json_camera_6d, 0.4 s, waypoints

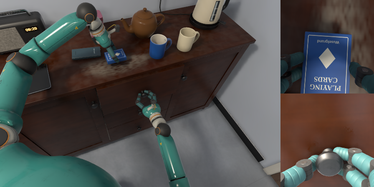R 15 5 948, -37 -70 61, 93 -28 24, 13, tips 0 -17 144, 12 16 144, -12 11 146. L -121 -183 839, 30 45 84, 36 76 -54, 60, tips 0 38 145, 12 -39 147, -12 -40 146. Camera 862, 4 -57 -82
{"right": {"position": [0.015, 0.005, 0.948], "rotation": [-0.006, -0.656, -0.754, 0.929, -0.284, 0.239], "gripper": 0.013, "thumb": [0.000, -0.017, 0.144], "index": [0.012, 0.016, 0.144], "middle": [-0.012, 0.011, 0.146]}, "left": {"position": [-0.121, -0.183, 0.839], "rotation": [0.881, -0.468, -0.065, 0.364, 0.760, -0.538], "gripper": 0.060, "thumb": [0.000, 0.038, 0.145], "index": [0.012, -0.039, 0.147], "middle": [-0.012, -0.040, 0.146]}}

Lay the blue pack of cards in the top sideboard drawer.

{"right": {"position": [0.045, 0.071, 0.903], "rotation": [-0.006, -0.659, -0.752, 0.929, -0.282, 0.239], "gripper": 0.000, "thumb": [0.000, 0.006, 0.133], "index": [0.012, 0.004, 0.140], "middle": [-0.012, -0.011, 0.136]}, "left": {"position": [-0.080, -0.174, 0.799], "rotation": [0.881, -0.469, -0.066, 0.365, 0.761, -0.536], "gripper": 0.045, "thumb": [0.000, 0.018, 0.141], "index": [0.012, -0.022, 0.144], "middle": [-0.012, -0.022, 0.144]}}
